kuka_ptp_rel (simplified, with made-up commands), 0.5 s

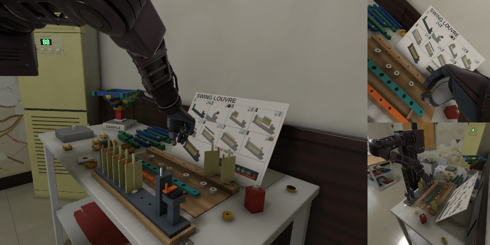R joints 71 82 -104 122 34 -38 63, 408 -293 939, -1 4 -100, 100 10 -1, 13, tips 13 26 104, 20 52 105, 6 52 105, -8 34 55, -18 33 50. Torso joints 761. Base. Camera -4 -762 1143, 66 71 -23, 74 -67 2

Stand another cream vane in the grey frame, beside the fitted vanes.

PTP_REL {A1 0.83, A2 -18.16, A3 7.13, A4 -13.06, A5 6.21, A6 -35.87, A7 36.49}
GRIP(13.2)
SET_torso({t1 -0.8})
